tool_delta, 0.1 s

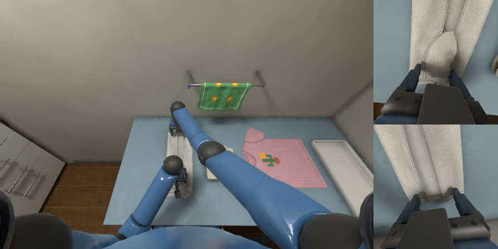R -45 752 524, 0 100 0, -100 0 3, 83. L -49 752 236, 1 100 6, 100 0 -1, 72. Base. Head 0 52. Camera 791, 0 78 62, 100 0 0

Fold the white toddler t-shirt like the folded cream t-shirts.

R500498488500500509461 L508497489501504508460 B500500500 E500501
